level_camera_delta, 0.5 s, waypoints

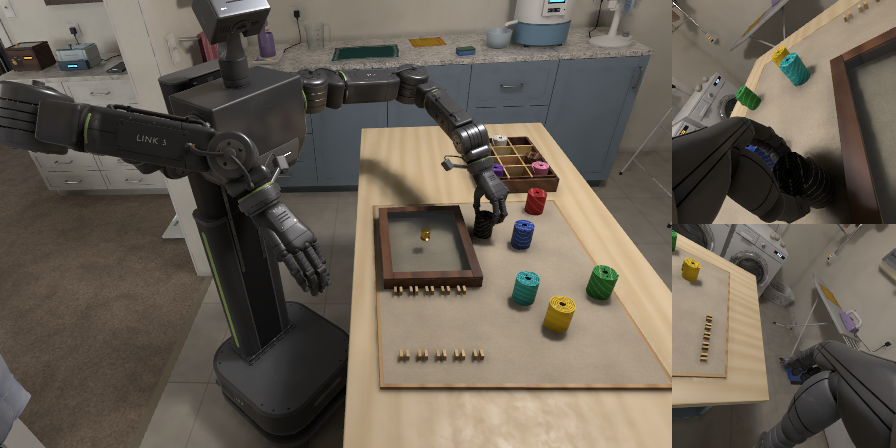R -85 453 510, 0 100 0, 75 0 -66, 81, tips 13 -10 103, 18 89 104, 3 90 105, -11 90 102, -24 88 86. L 340 656 907, 0 100 0, -51 0 86, 44, tips 13 -11 105, 20 -68 106, 6 -67 105, -8 -34 52, -18 -33 47. Base. Camera 723, -4 59 81, 100 7 0

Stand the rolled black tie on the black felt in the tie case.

R500500500 L522427534500496500485t501488499i500507500m500507499r500500497l501499497 B500500500
